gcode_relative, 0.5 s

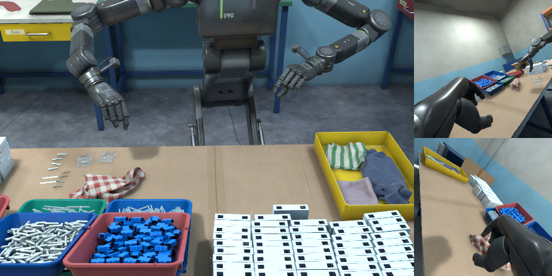R 428 -427 133, 21 15 -97, 77 58 26, 25, tips 15 19 124, 15 74 125, 6 44 74, -10 40 66, -21 39 59. L 354 83 173, 29 -67 -68, -59 43 -68, 23, tips 15 -20 124, 15 -73 125, 6 -44 74, -10 -40 66, -22 -39 60. Base. Camera 1601 -299 808, -84 10 -53, 12 99 -1

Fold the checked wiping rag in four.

T1 G91 G1 X-0.6 Y-1.9 Z-0.6 A0.2 B0.0 C0.0 S24.5
T2 G91 G1 X-0.5 Y-2.1 Z0.5 A0.2 B0.0 C0.0 S23.3
M100 (base) -1.9 -128.4 10.2
